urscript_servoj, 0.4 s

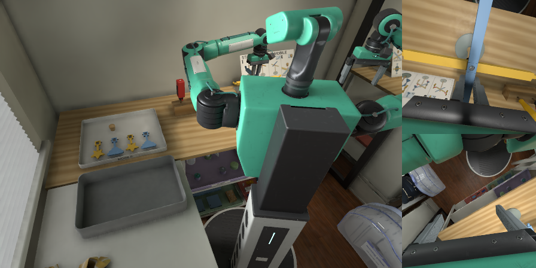R joints 131 71 -75 137 -39 113 -101, 260 -299 468, 0 0 -100, 0 100 0, 110. L joints 93 19 -84 84 92 -97 90, 625 29 282, 0 0 -100, -41 91 0, 17. Torso joints 641. Base. Camera -594 240 890, 75 5 -66, 9 -100 2
servoj([2.2844, 1.2449, -1.3145, 2.3949, -0.6763, 1.9689, -1.7685]) # right
rq_move(0) # right
servoj([1.6243, 0.3231, -1.4628, 1.4747, 1.6078, -1.6998, 1.5772]) # left
rq_move(216) # left
set_torso([0.641])
set_base([0.000, 0.000, 0.0000])

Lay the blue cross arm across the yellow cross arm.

servoj([2.2828, 1.2439, -1.3156, 2.3930, -0.6786, 1.9691, -1.7699]) # right
servoj([1.6147, 0.3219, -1.4682, 1.4722, 1.5988, -1.6931, 1.5724]) # left
rq_move(255) # left
set_base([0.000, 0.000, -0.0002])
